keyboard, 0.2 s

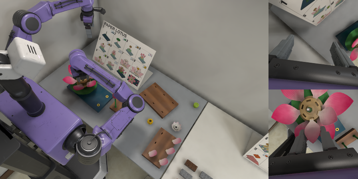R -228 880 606, -8 98 18, 93 0 38, 37. L -219 827 939, 0 100 0, 0 0 -100, 94. Base. Camera 1085, 6 85 52, 100 -7 0

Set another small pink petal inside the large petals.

R> f6 x1
